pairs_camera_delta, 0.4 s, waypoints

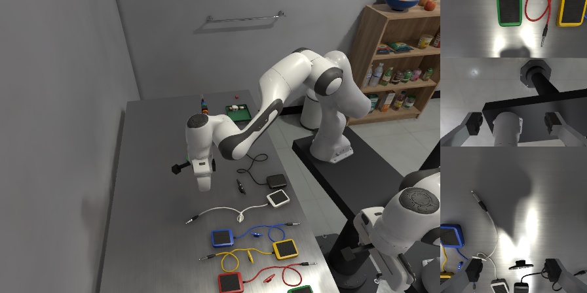R -70 121 1078, 0 73 68, -17 -67 72, 80. L 427 318 780, 1 73 68, -16 -67 72, 80. Camera 974, -1 -73 -69

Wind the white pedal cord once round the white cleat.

R: position x=+4 y=-8 z=+1 rotation rx=+0.3 ry=+0.4 rz=-0.6 | L: position x=+0 y=+0 z=+0
